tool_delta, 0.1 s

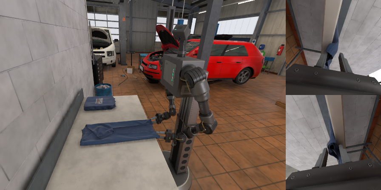R 122 792 1142, -85 0 -53, 0 100 0, 36. L 165 793 937, -99 0 14, 0 -100 0, 36. Base. Camera 805, 2 40 91, 100 -4 0

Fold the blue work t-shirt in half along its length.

R500501500500500500496 L500499501500500500496 B500500500
